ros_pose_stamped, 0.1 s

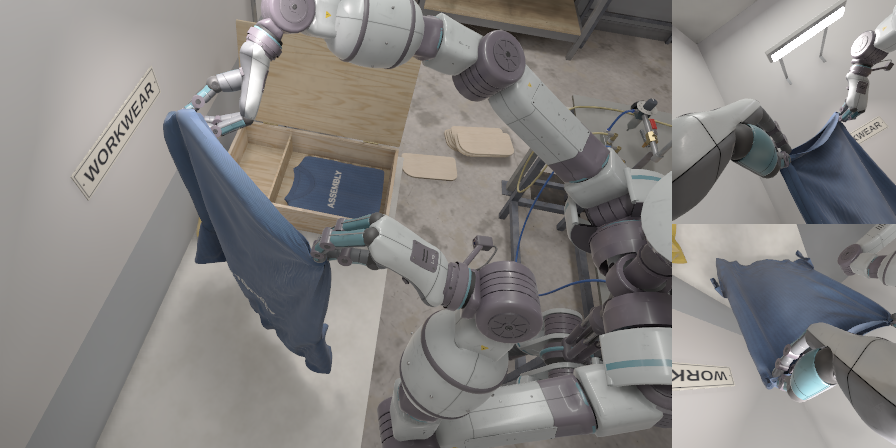R 962 -32 1604, 87 46 -18, -45 57 -69, 0, tips 23 55 151, 37 65 154, 7 65 153. L 657 196 1608, 81 -6 -58, -58 6 -82, 0, tips 21 -54 151, 29 -70 154, 5 -68 153. Base. Camera 626 497 2146, 5 -54 -84, -98 -19 6
right_pose: {position: {x: 0.9619, y: -0.0318, z: 1.6038}, orientation: {x: -0.456, y: 0.618, z: -0.093, w: 0.634}}
right_gripper: {position: 0.0000}
right_thumb: {thumb_x: 0.0228, thumb_y: 0.0549, thumb_z: 0.1506}
right_index: {index_x: 0.0368, index_y: 0.0655, index_z: 0.1537}
right_middle: {middle_x: 0.0066, middle_y: 0.0655, middle_z: 0.1526}
left_pose: {position: {x: 0.6571, y: 0.1958, z: 1.6082}, orientation: {x: -0.598, y: 0.658, z: -0.334, w: 0.314}}
left_gripper: {position: 0.0000}
left_thumb: {thumb_x: 0.0207, thumb_y: -0.0538, thumb_z: 0.1510}
left_index: {index_x: 0.0290, index_y: -0.0702, index_z: 0.1543}
left_middle: {middle_x: 0.0051, middle_y: -0.0683, middle_z: 0.1527}
base: {forward: 0.0000, left: 0.0000, turn_left: 0.000}

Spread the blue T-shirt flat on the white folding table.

right_pose: {position: {x: 0.9617, y: -0.0319, z: 1.6041}, orientation: {x: -0.456, y: 0.618, z: -0.093, w: 0.634}}
right_thumb: {thumb_x: 0.0257, thumb_y: 0.0798, thumb_z: 0.1378}
right_index: {index_x: 0.0292, index_y: 0.0470, index_z: 0.1449}
right_middle: {middle_x: 0.0070, middle_y: 0.0571, middle_z: 0.1485}
left_pose: {position: {x: 0.6567, y: 0.1958, z: 1.6085}, orientation: {x: -0.598, y: 0.658, z: -0.334, w: 0.314}}
left_thumb: {thumb_x: 0.0252, thumb_y: -0.0804, thumb_z: 0.1386}
left_index: {index_x: 0.0289, index_y: -0.0486, index_z: 0.1444}
left_middle: {middle_x: 0.0060, middle_y: -0.0608, middle_z: 0.1488}
base: {forward: 0.0001, left: 0.0001, turn_left: 0.000}
